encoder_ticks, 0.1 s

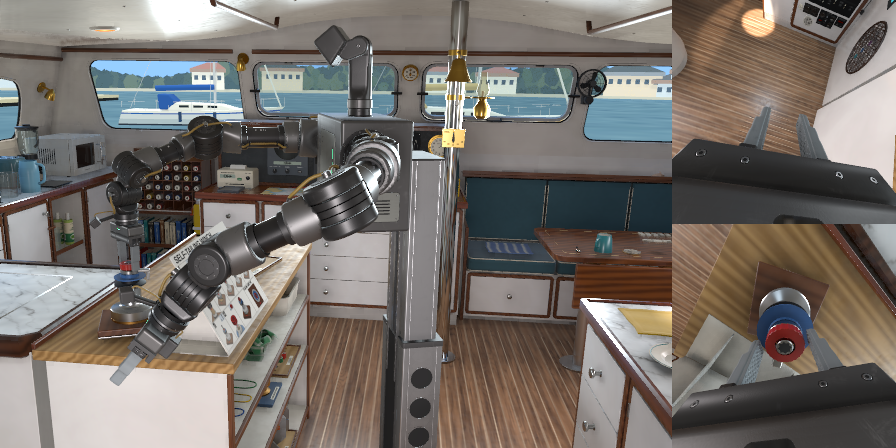R joints 94 4 -129 45 -63 29 -78, 674 -185 190, -1 0 -100, 58 -82 0, 62. L joints 87 71 -113 97 -24 -12 -81, 592 499 192, 63 -11 -77, -17 -99 0, 37. Torso joints 930. Camera 404 1560 707, -18 -96 -23, -98 18 1
3118,2088,581,2564,1326,2383,1164,62,3035,2861,760,3147,1770,1906,1123,37,930

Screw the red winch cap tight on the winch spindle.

3127,2090,562,2585,1350,2388,855,62,3034,2861,761,3146,1771,1907,1123,37,930
